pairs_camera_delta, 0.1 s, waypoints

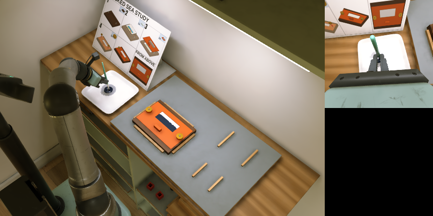R -255 -121 1502, 45 15 88, 68 58 -44, 8. Base. Camera 1203, 0 -61 -79

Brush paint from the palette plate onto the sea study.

position x=+1 y=-1 z=-3 rotation rx=-0.6 ry=-0.3 rz=-0.1 grip=-7 | base forward=+0 left=+0 turn_left=+0.0
